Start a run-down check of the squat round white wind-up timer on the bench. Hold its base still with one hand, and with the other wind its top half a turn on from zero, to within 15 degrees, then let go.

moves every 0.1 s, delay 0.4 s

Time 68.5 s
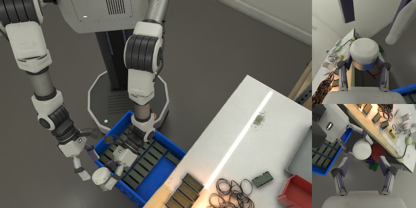C561 R444713305539577449489449415079e421601370 L453726297439521423449564558061e489641367

hold
hold
R500499502500500501460
R500499501500500501460
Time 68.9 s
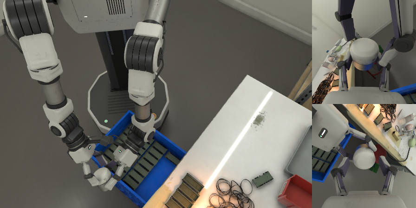C561 R449719302539577449489449415079e424607368 L453727297439521423449564558061e489641367

R500499501499500500460
R500499501499500500490
R500499502500500500490
R500499501500500500490
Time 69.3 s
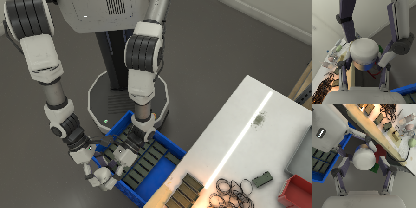C561 R449719302538577449489449415075e425608367 L453726297439521423449564558061e489641367

hold
hold
hold
hold
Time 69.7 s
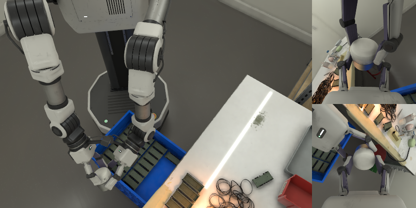C561 R449719302538577449489449415060e425608368 L453727297439521423449564558061e489641367

R500499501507515490500
R500499501515531479500
R500499501520540474500
R500499502521543472500
R500499502522544471500
R500500502522545470500
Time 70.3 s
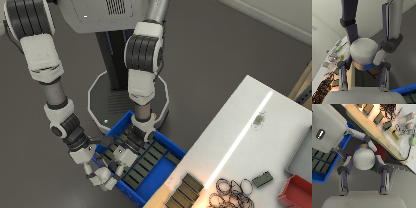C561 R449719302538577449480453414060e425608368 L453726297439521423450564558061e489641367

R500499501522544471500
R500499501522545470500
R500499502522544471500
R500500502522545470500
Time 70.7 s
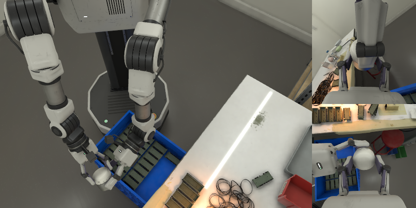C561 R449719302538577449422497437060e425607368 L453726297439521424449564558061e489641367

R501499502522544471500
R501499501523544471500
R501499501523544470500
R500499502522543471500
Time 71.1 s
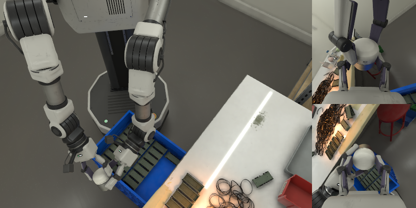C561 R449719301538577448411545501060e424608367 L453726297439521424449564558061e489641367

R500499502520540474500
R501499502517533478500
R501499501511521486500
R501499501506510493500
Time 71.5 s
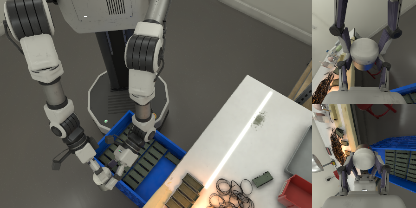C561 R449719301538577448457564563060e424608367 L453726297439521423449563558061e490641367

hold
hold
hold
R501499502500499500518
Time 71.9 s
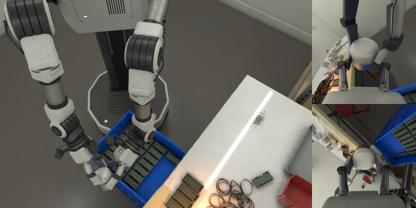C561 R449719302538576448511552585060e425608368 L453726297439522423449563558061e489641367

hold
hold
hold
R496494504
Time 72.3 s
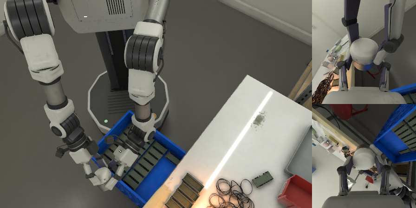C561 R449719301538577448515550585060e425608368 L453726297440522423449563558061e489641367

R491485509
R483476512 L505498503500499500500
R476470512 L513496507500497501500
R476473510 L526495512501494504500
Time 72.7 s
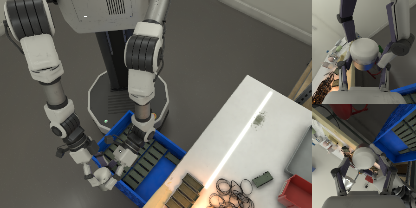C561 R449719302539577449515550585079e425608368 L453726297439521423449564558061e489641367

R482481506 L541496517502491506500
R490490503500500501517 L551497521502489507500
R496495501 L555496522502488508500
L555497522502488508500
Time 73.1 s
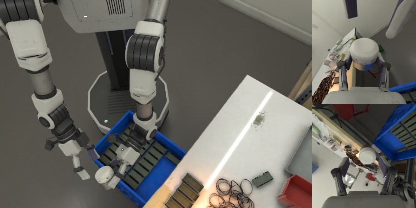C561 R441709306539576448515550585079e421599370 L456726299441521422447563557061e490640367

L556497523502488507500
L555498523502488507500
L554498523502488508500
L555499523502488508500
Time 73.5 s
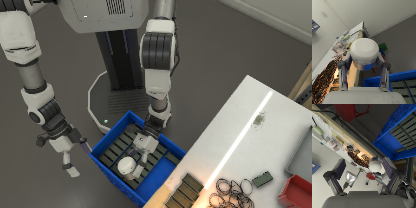C561 R437705306538577448514550585096e416594372 L477724307452519414433555550061e500637365

L555499523502488507500
L556499523502488507500
L554499523502488507500
L555500524503488508500
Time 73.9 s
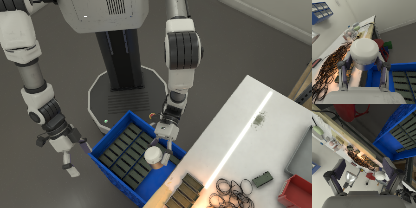C561 R437705307538577448514550585096e416594372 L500724316465517408420546539061e516636365

L554500523503488508500
L555500523502487507500
L554500523502488507500
L555501524502488507500
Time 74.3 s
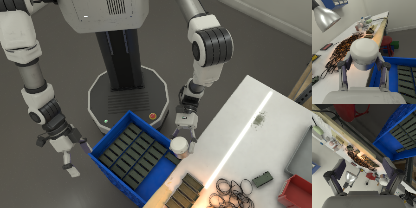C561 R438705307538577448514550585096e416594372 L522724325479518404411536526061e537636368

L555501524502488507500
L554501524503488507500
L553501523503488507500
L553503523503488507500
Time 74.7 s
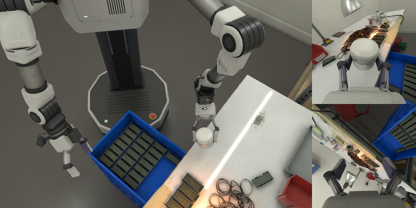C561 R438705307538577448514550585096e416594372 L545724334494520402404525512061e559636377

L554504524502488507500
L553506524502488507500
L553507523502488507500
L549512522503488507500
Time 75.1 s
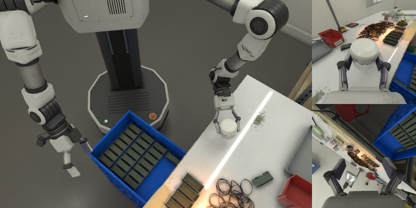C561 R438705307538577448514550585096e416594372 L568726344508524403401515496061e580636393

L545519521503488506500
L534525516502490505500
L519527509
L507524503
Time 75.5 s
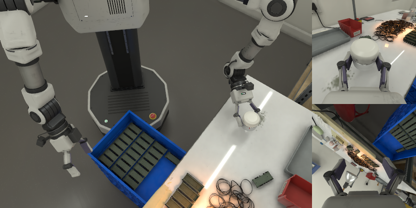C561 R438705307538577448514550585096e416594372 L591729353521528406402505480061e594637413

L500517501501499500500
L497509501
hold
hold
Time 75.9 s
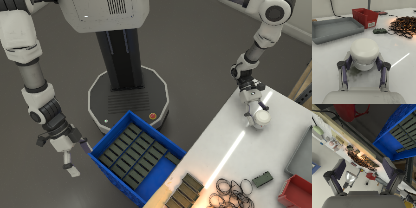C561 R438705307538577448514550585096e416594372 L603740358528532410405500470061e596643415

hold
hold
hold
hold
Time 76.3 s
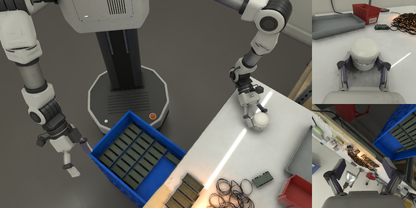C561 R438705307538577448514550585096e416594372 L603744358529533410405500469061e592647410

R497499501
L498498501
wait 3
L499498501500500499527
hold
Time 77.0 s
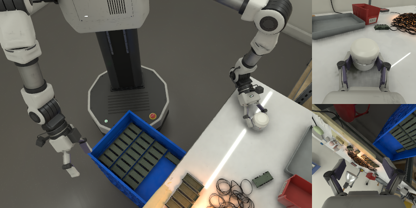C561 R437705307538577448514550585096e416594372 L603744358529533410405500469061e592647410

hold
L499499501
R499500501
hold
L498496506
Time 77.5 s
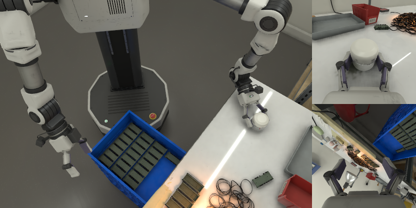C561 R437705307538577448514550585096e416594372 L603744358529533410405500469072e592647410

L495492514
L492486525500500500508
L489479536
L488478536
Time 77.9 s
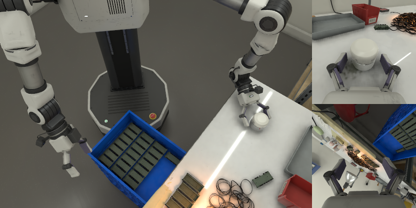C561 R437705307538577448514550585096e416594372 L603744358529533410405500469088e592647409

L490481528
L494487516
L497494506
hold
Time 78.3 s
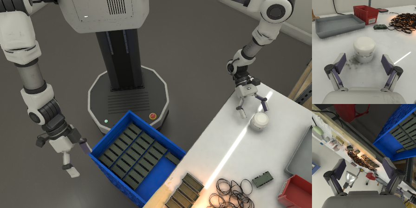C561 R437705306538577448514550585096e416594372 L600739367530533411405501469096e599644424

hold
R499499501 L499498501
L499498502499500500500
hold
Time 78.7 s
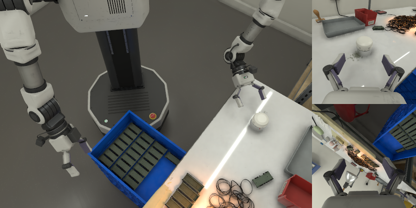C561 R437705307538577448514550585096e415594371 L598734375530533410405501469096e605644445

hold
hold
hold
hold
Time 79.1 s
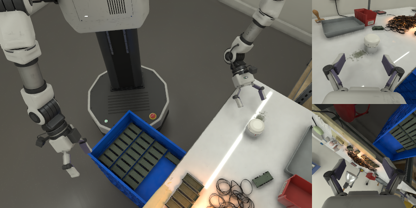C561 R437705307538577448514550585096e415594371 L597734375529533410405500469096e605644444

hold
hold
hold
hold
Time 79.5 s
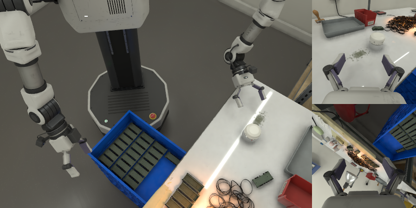C561 R437705307538577448514550585096e415594371 L598734375529532410405500469096e605644444

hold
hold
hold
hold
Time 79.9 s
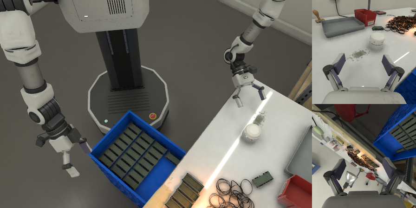C561 R437705307538577448514550585096e415594371 L598734375529532410405500469096e605644444

hold
hold
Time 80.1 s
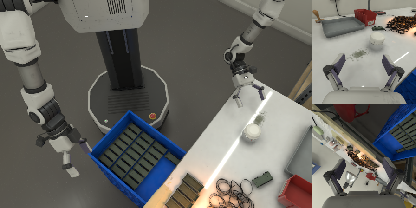C561 R437705307538577448514550585096e415594371 L598734375529532410405500469096e605644444

hold
hold
hold
hold
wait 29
done
